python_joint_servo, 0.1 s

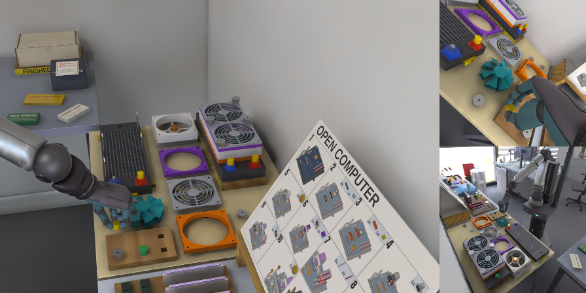R joints -6 -3 -28 129 34 23 -51, 419 -88 53, 0 0 -100, 100 1 0, 9, tips 15 35 124, 24 58 125, 7 60 125, -10 40 60, -21 40 54. Torso joints 501. Base. Camera 245 -1001 848, 36 76 -54, 91 -41 2
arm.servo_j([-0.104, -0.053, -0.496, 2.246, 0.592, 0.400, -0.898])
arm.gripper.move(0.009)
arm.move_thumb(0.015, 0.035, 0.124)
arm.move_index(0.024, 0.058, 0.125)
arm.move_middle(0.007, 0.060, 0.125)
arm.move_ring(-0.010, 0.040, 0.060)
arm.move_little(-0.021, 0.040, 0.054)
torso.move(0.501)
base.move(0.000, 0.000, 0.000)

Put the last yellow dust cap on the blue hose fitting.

arm.servo_j([-0.158, -0.084, -0.371, 2.214, 0.430, 0.423, -0.681])
arm.gripper.move(0.000)
arm.move_thumb(0.016, 0.046, 0.121)
arm.move_index(0.023, 0.053, 0.123)
arm.move_middle(0.006, 0.054, 0.123)
arm.move_ring(-0.010, 0.041, 0.058)
arm.move_little(-0.021, 0.041, 0.053)
